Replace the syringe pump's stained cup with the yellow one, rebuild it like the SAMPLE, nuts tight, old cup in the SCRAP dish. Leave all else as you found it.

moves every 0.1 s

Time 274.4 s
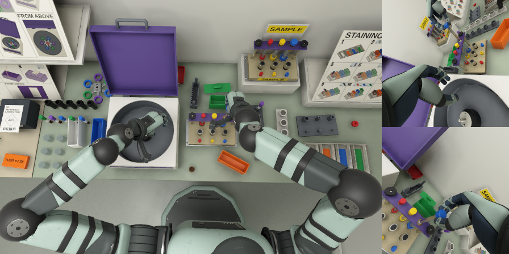C576 R536698315498600500502500600017t513524605i520553606m505554605r492535548e581620246 L474704299501600500435501424034t513484604i520437605m505437606r492466555e410642231

hold
R501500499
R501500499
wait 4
Ri498494498m500497499
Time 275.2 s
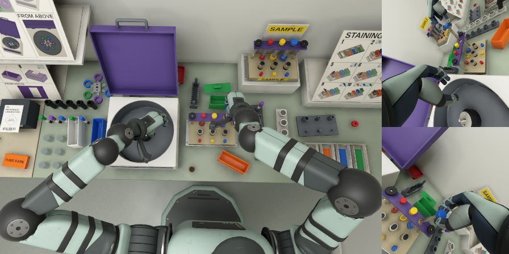C576 R536698315498600500501501600017t513524605i520553606m505554605r492535548e581620246 L474704299501600500435501424034t513484604i520437605m505437606r492466555e410642231

R502499499
hold
hold
hold
R502503498501500500500e503503504
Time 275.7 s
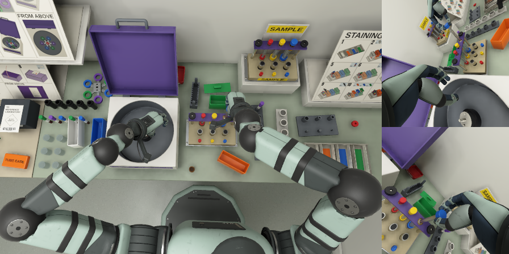C576 R536698315498600500501501600017t513524605i519552606m505554605r492535548e581620246 L474704299501600500435501424034t513484604i520437605m505437606r492466555e410642231

R502508497502500501500
R501514497
R501519498
R500525499
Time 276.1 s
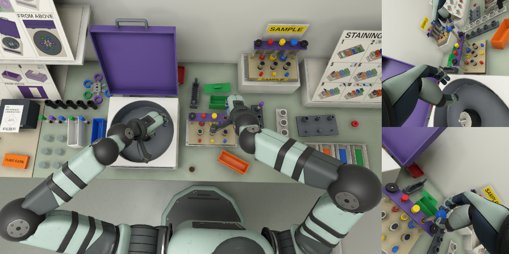C576 R536704315497600501501499600017t513524605i519552606m505554605r492535548e582622249 L474704299501600500435501424034t513484604i520437605m505437606r492466555e410642231

R500528499
R501529499
R501526499
R501519498
